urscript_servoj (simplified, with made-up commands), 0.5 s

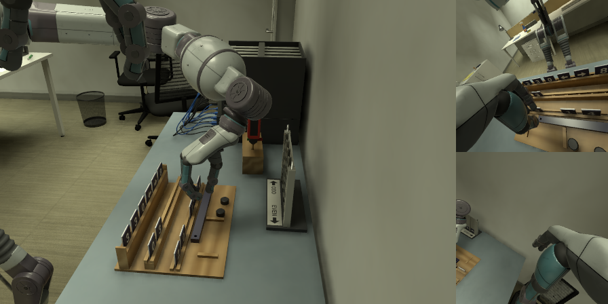R joints 16 124 23 119 102 -58 45, 605 -339 1339, 0 0 -100, 100 0 0, 119, tips 21 -14 152, 30 130 154, 6 130 155. L joints 106 26 -99 78 124 -83 -103, 681 27 927, 1 -1 -100, 85 52 0, 15, tips 21 -41 153, 29 -75 155, 5 -76 155. Torso joints 488. Base. Camera 808 -720 1433, -7 88 -47, 100 8 0
right: servoj([0.2818, 2.1689, 0.4012, 2.0777, 1.7773, -1.0040, 0.7806])
right: rq_move(0)
right: set_thumb([0.021, -0.014, 0.152])
right: set_index([0.030, 0.130, 0.154])
right: set_middle([0.006, 0.130, 0.155])
left: servoj([1.8520, 0.4580, -1.7269, 1.3616, 2.1713, -1.4525, -1.7954])
left: rq_move(224)
left: set_thumb([0.021, -0.041, 0.153])
left: set_index([0.029, -0.075, 0.155])
left: set_middle([0.005, -0.076, 0.155])
set_torso([0.488])
set_base([0.000, 0.000, 0.0000])

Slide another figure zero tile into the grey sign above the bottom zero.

right: servoj([0.2803, 2.1684, 0.4008, 2.0782, 1.7766, -1.0027, 0.7813])
left: servoj([1.8366, 0.3459, -1.7643, 1.3576, 2.1081, -1.5789, -2.0122])
left: rq_move(223)
left: set_thumb([0.021, -0.040, 0.154])
set_base([0.000, 0.000, -0.0001])
